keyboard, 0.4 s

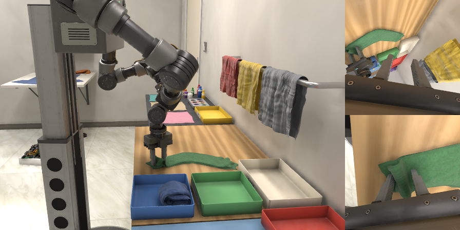R -53 521 1108, 1 100 0, 85 -1 53, 38. L 30 307 1364, 58 57 -58, 77 -63 14, 41. Base. Camera 537, 0 28 96, 100 -1 0

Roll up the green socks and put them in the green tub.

R> d5 w3 x13
